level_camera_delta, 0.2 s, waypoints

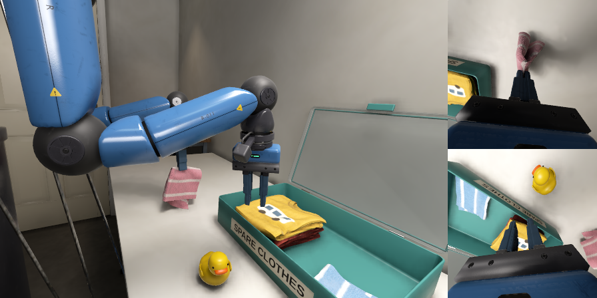R 84 208 434, 8 100 5, -97 6 25, 22. L -134 236 713, 10 99 -8, -50 12 86, 3. Base. Camera 1169, 1 22 97, 100 -6 0

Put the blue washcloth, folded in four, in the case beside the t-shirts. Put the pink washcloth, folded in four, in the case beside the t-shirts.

R490501504499488500500 L489517519495500498503 B500500500
